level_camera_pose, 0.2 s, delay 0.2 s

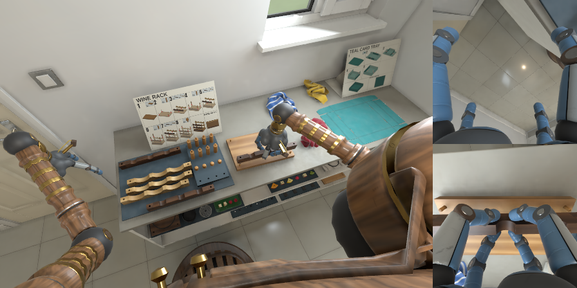R 261 853 523, 0 100 -1, -87 0 50, 30, tips 0 -25 178, 25 -1 177, -1 24 177, -25 1 177. L -640 816 357, 0 100 0, 95 0 30, 195, tips 0 110 179, 110 0 179, 0 -110 179, -110 0 179. Base. Head -18 56. Camera 941, 0 83 55, 100 0 0
R565713381500600499413500550030t500500500i500500500m500500500r500500500 L340704339500600500595500530195t500500500i500500500m500500500r500500500 B500500500 E500500

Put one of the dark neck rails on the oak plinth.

R565714380499600499413500550015t499508496i490507495m508491495r511491494
